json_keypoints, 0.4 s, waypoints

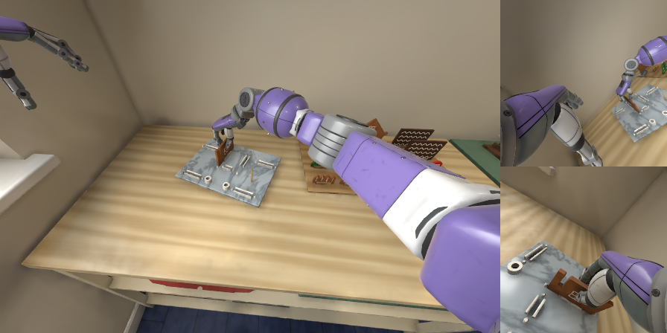R 698 -179 74, 2 2 -100, 76 65 3, 4, tips 15 37 124, 24 55 126, 6 56 125, -10 43 56. L 650 151 374, 17 -20 -97, -63 74 -26, 96, tips 15 12 123, 21 -106 124, 4 -106 125, -13 -107 122. Base. Camera 161 -34 512, 64 -30 -71, -43 -91 0
{"right": {"points": [695.5, -182.1, 194.2, 689.5, -187.2, 73.9, 707.3, -171.7, 74.7], "thumb": [15.4, 37.0, 124.2], "index": [24.2, 55.4, 125.5], "middle": [6.5, 55.8, 125.4], "ring": [-10.0, 42.9, 55.7]}, "left": {"points": [630.3, 174.8, 489.9, 614.1, 193.4, 359.0, 686.7, 108.2, 389.2], "thumb": [15.1, 12.0, 123.1], "index": [21.1, -105.7, 124.2], "middle": [4.0, -106.2, 125.3], "ring": [-12.5, -106.8, 121.6]}, "base": [0.0, 0.0, 0.000]}

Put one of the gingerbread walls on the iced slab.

{"right": {"points": [695.9, -181.3, 194.5, 687.3, -189.2, 74.2, 709.5, -170.0, 74.9], "thumb": [15.2, 33.6, 124.6], "index": [24.5, 59.1, 125.8], "middle": [6.6, 59.5, 125.8], "ring": [-9.9, 43.0, 55.6]}, "left": {"points": [629.7, 173.4, 490.1, 613.5, 192.4, 359.2, 686.4, 107.3, 389.1]}, "base": [-0.1, 0.2, 0.000]}
